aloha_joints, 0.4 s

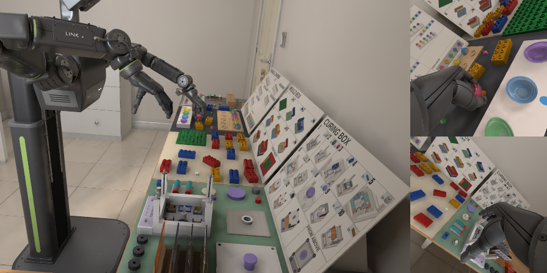R joints 18 116 -5 136 90 -55 49, 397 -312 245, 0 0 -100, 100 0 0, 81, tips 13 -10 103, 18 89 104, 3 90 105, -11 90 102, -24 88 86. L joints 84 76 -106 95 94 -32 -11, 518 382 11, 0 -1 -100, -90 43 -1, 7, tips 13 -27 104, 13 -55 105, 5 -37 56, -8 -35 50, -18 -34 45. Torso joints 636. Base. Camera 545 -1159 515, 1 93 -36, 100 2 8
[1.464, 1.330, -1.843, 1.662, 1.632, -0.551, -0.184, 0.08, 0.013, -0.027, 0.104, 0.013, -0.055, 0.105, 0.005, -0.037, 0.056, -0.008, -0.035, 0.050, -0.018, -0.034, 0.045, 0.320, 2.023, -0.090, 2.375, 1.576, -0.961, 0.858, 1.00, 0.013, -0.010, 0.103, 0.018, 0.089, 0.104, 0.003, 0.090, 0.105, -0.011, 0.090, 0.102, -0.024, 0.088, 0.086, 0.636, 0.000, 0.000, 0.000]

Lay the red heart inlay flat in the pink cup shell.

[1.463, 1.330, -1.843, 1.661, 1.633, -0.550, -0.185, 0.03, 0.013, -0.030, 0.103, 0.013, -0.053, 0.105, 0.005, -0.036, 0.057, -0.008, -0.035, 0.051, -0.018, -0.034, 0.046, 0.319, 2.023, -0.088, 2.375, 1.576, -0.961, 0.858, 1.00, 0.013, -0.010, 0.103, 0.018, 0.089, 0.104, 0.003, 0.090, 0.105, -0.011, 0.090, 0.102, -0.024, 0.088, 0.086, 0.636, 0.000, 0.000, 0.000]
